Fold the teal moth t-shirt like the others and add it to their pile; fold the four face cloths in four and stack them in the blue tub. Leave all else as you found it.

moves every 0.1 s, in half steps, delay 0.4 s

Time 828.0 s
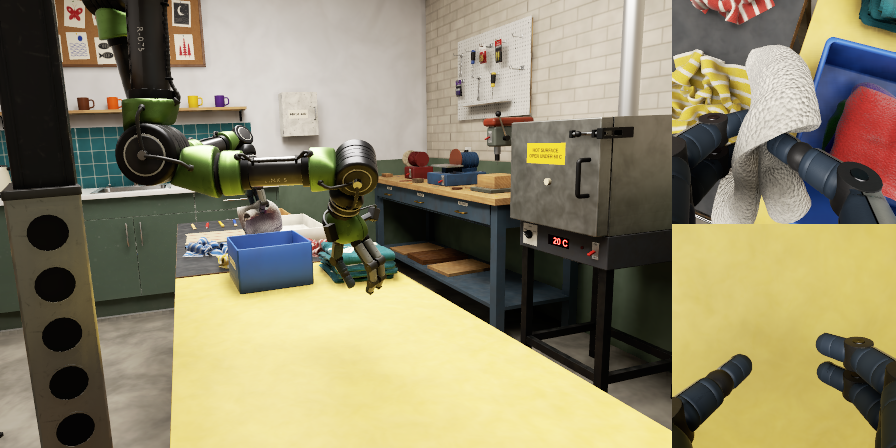C510 R508569482523597508566490425047t500468646i512531647m488531647e421504466 L437556651512596526549517414007t500496641i512472647m488472646e381503576

L508514464499508504500
L509516465499508504500
L509518465499508504500
L509518465499506504500
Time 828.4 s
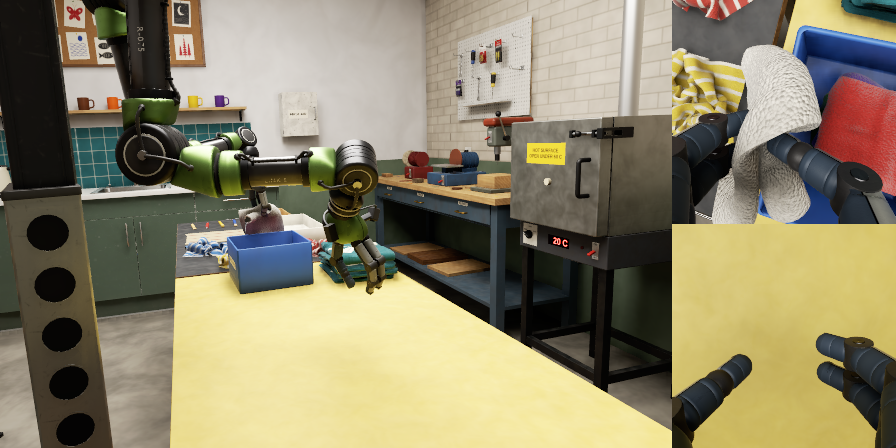C510 R508569482523597508566490425047t500468646i512531647m488531647e421504466 L439558645510596525544518412007t500496641i512472646m488472646e380503573

L509518465499506504500
L508518467499506504500
L508518467499508504500
L507520469501508503500
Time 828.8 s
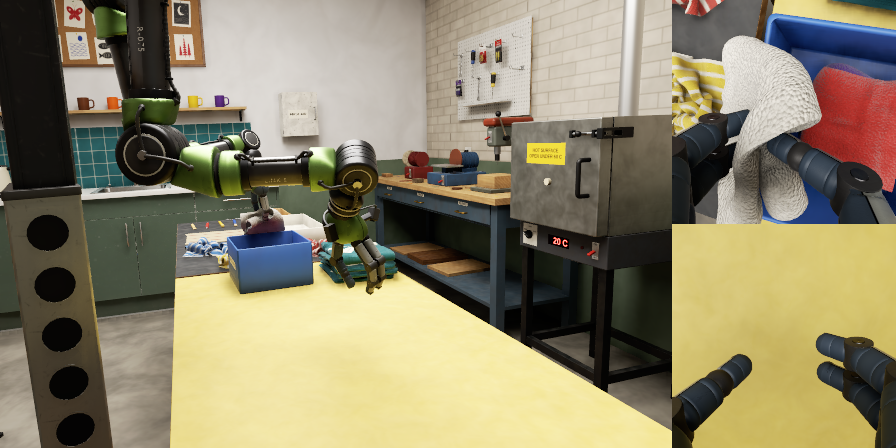C510 R508569482523597508566490425047t500468646i512531647m488531647e421504466 L441561640509597524540519410007t500496641i512472646m488472646e380504571

L507520469501508503500
L508520471499506502500
L505518475499506502500
L505514479499506502500
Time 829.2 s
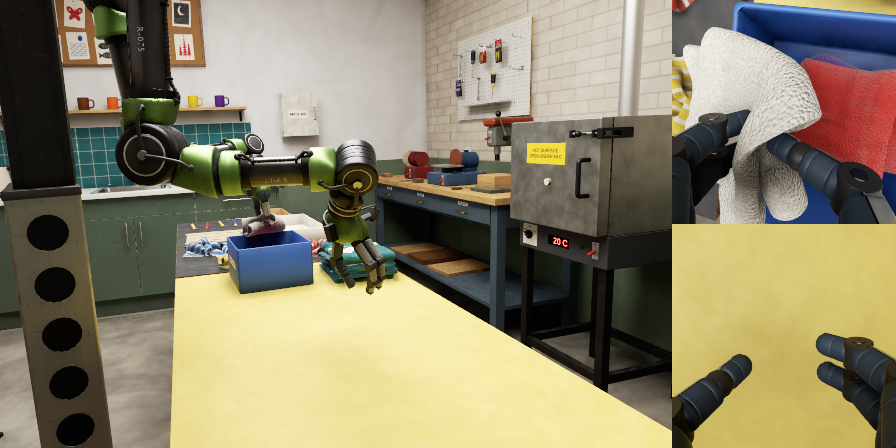C510 R508569482523597508566490425047t500468646i512531647m488531647e421504466 L443565634507597524536520409007t500496641i512472646m488472646e379504569

L503510485
L501506491
L501502496
hold
